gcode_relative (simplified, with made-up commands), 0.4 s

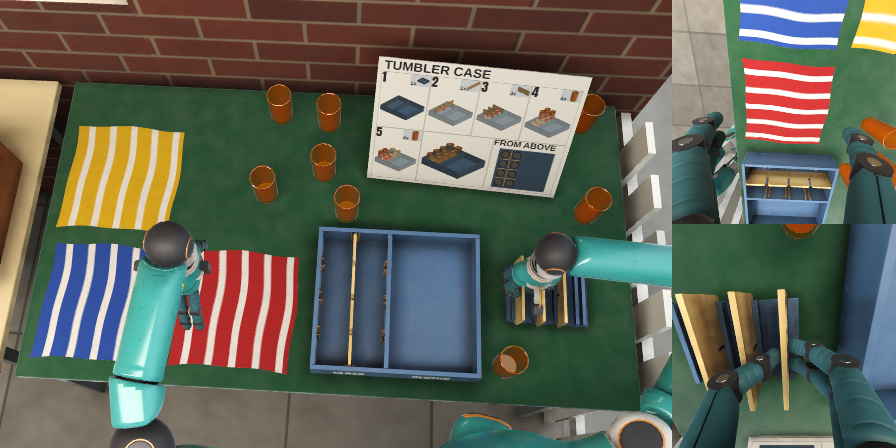R 413 -222 64, 0 0 -100, 29 96 0, 6, tips 0 -11 146, 12 12 147, -12 13 146. L 527 402 228, 0 1 -100, 96 -28 0, 126, tips 0 75 145, 12 -74 147, -12 -74 147. Base. Camera 151 222 1461, 33 -7 -94, -23 -97 -1

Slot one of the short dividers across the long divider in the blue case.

T1 G91 G1 X0.0 Y0.0 Z0.0 A0.0 B0.0 C0.0 S0.0
T1 M100 (thumb) 0.0 4.8 -2.3
T1 M100 (index) 0.0 -2.9 -1.2
T1 M100 (middle) 0.0 -2.9 0.1
